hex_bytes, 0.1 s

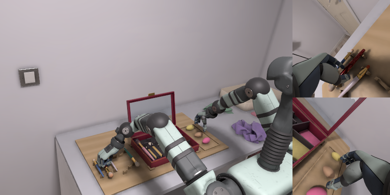R 369 741 1170, 0 100 0, -37 0 93, 72, tips 13 -3 105, 18 81 105, 3 81 105, -10 83 102. L -125 795 865, -1 100 0, 86 0 51, 11, tips 12 -22 105, 13 -56 105, 5 -36 62, -8 -34 55. Base. Camera 1670, 4 45 89, 100 -8 0

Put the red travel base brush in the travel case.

8008008008008008001AC800800800800800800800800800800800800800800800800800800F297FF7D3800801822800800800800800800800800800800
